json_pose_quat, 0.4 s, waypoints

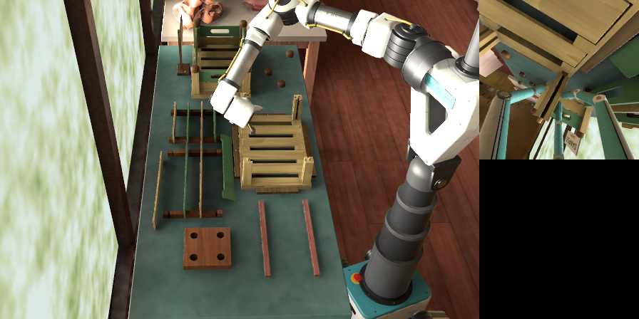R 369 -574 83, -30 -75 -58, 93 -37 -1, 29, tips 0 -39 202, 9 6 198, -12 5 198. Base. Camera 949 829 1328, -27 -65 -71, -93 36 2
{"arm": {"position": [0.369, -0.574, 0.083], "rotation": [0.254, 0.735, 0.501, -0.379], "gripper": 0.029, "thumb": [0.000, -0.039, 0.202], "index": [0.009, 0.006, 0.198], "middle": [-0.012, 0.005, 0.198]}, "base": [0.000, 0.000, 0.000]}

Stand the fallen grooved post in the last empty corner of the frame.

{"arm": {"position": [0.370, -0.575, 0.083], "gripper": 0.034, "thumb": [0.000, -0.048, 0.202], "index": [0.009, 0.006, 0.199], "middle": [-0.010, 0.005, 0.199]}}
